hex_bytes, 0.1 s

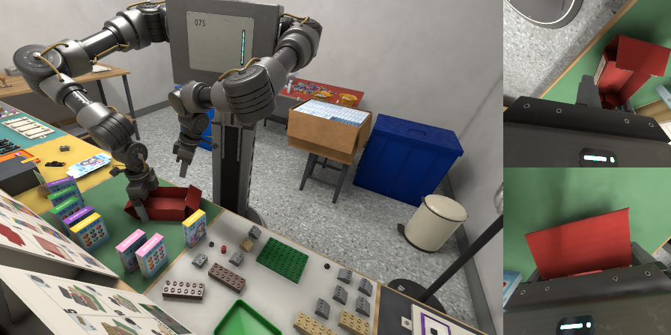R -293 578 569, 13 99 0, -2 1 100, 110. L -203 504 661, -22 97 -9, 4 -9 -100, 0. Base. Camera 592, 5 57 82, 100 -8 0

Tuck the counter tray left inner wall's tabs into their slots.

80080080080080080000080A800800800800800FF7800800800
